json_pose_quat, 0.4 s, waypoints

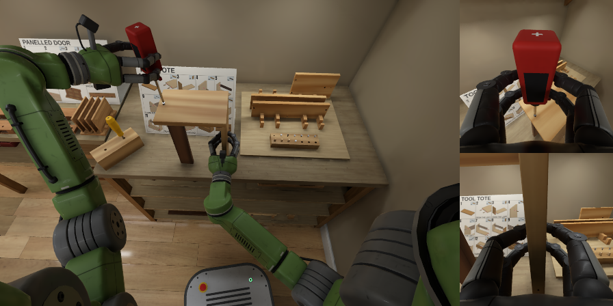R 554 -53 980, 98 -18 0, -18 -98 -1, 9, tips 19 -11 145, 18 13 145, -18 14 146, -18 -11 146. L 600 124 1262, 61 -72 -33, -76 -65 -1, 35, tips 19 24 146, 18 -26 146, -18 -26 145, -18 24 146. Base. Camera 100 -10 1563, 55 -7 -83, -13 -99 0
{"right": {"position": [0.554, -0.053, 0.980], "rotation": [0.061, 0.704, -0.066, 0.705], "gripper": 0.009, "thumb": [0.019, -0.011, 0.145], "index": [0.018, 0.013, 0.145], "middle": [-0.018, 0.014, 0.146], "ring": [-0.018, -0.011, 0.146]}, "left": {"position": [0.600, 0.124, 1.262], "rotation": [0.239, 0.740, -0.345, 0.525], "gripper": 0.035, "thumb": [0.019, 0.024, 0.146], "index": [0.018, -0.026, 0.146], "middle": [-0.018, -0.026, 0.145], "ring": [-0.018, 0.024, 0.146]}, "base": [0.000, 0.000, 0.000]}

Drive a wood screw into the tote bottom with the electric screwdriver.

{"right": {"position": [0.555, -0.053, 0.980], "rotation": [0.062, 0.704, -0.065, 0.705], "gripper": 0.000, "thumb": [0.019, 0.021, 0.124], "index": [0.017, -0.033, 0.107], "middle": [-0.019, -0.035, 0.107], "ring": [-0.019, 0.034, 0.110]}, "left": {"position": [0.602, 0.124, 1.251], "rotation": [0.242, 0.743, -0.348, 0.519], "gripper": 0.020, "thumb": [0.019, -0.013, 0.126], "index": [0.018, 0.025, 0.114], "middle": [-0.018, 0.024, 0.115], "ring": [-0.018, -0.025, 0.115]}}
